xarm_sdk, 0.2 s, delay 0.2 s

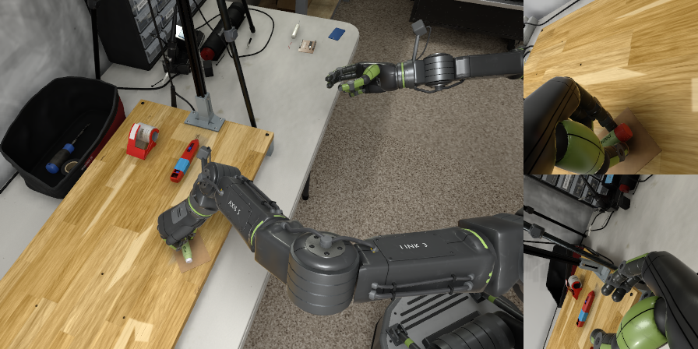R 555 228 999, -1 100 -4, 91 -1 -42, 39, tips 15 20 124, 24 74 125, 7 74 125, -10 40 66, -21 39 60. L 423 682 835, -1 1 -100, -18 -98 -1, 5, tips 17 -33 124, 16 -60 125, 6 -45 62, -10 -43 56, -22 -41 51. Camera -65 676 1658, 56 -22 -80, -41 -91 -4
right.set_servo_cartesian([555.4, 228.5, 999.5, -95.9, -64.9, 6.1])
right.set_gripper_position(348)
right.move_thumb(14.8, 19.6, 123.9)
right.move_index(23.9, 73.6, 125.1)
right.move_middle(6.8, 74.3, 124.7)
right.move_ring(-9.6, 39.9, 66.0)
right.move_little(-21.5, 38.7, 59.7)
left.set_servo_cartesian([423.3, 682.3, 835.0, -179.4, 0.5, -10.4])
left.set_gripper_position(42)
left.move_thumb(16.9, -32.8, 124.4)
left.move_index(15.6, -60.3, 125.3)
left.move_middle(6.4, -44.8, 62.1)
left.move_ring(-10.1, -42.6, 56.1)
left.move_little(-21.8, -41.4, 50.9)

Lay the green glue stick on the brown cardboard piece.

right.move_thumb(14.9, 19.5, 123.9)
right.move_index(23.9, 73.7, 125.1)
right.move_middle(6.8, 74.4, 124.7)
right.move_ring(-9.7, 39.9, 66.2)
right.move_little(-20.7, 38.6, 59.2)
left.set_servo_cartesian([423.2, 682.0, 827.8, -179.4, 0.7, -10.4])
left.set_gripper_position(0)
left.move_thumb(17.2, -52.8, 117.5)
left.move_index(19.4, -40.9, 117.6)
left.move_middle(6.4, -44.9, 62.2)
left.move_ring(-10.5, -42.2, 56.5)
left.move_little(-21.1, -40.7, 51.3)
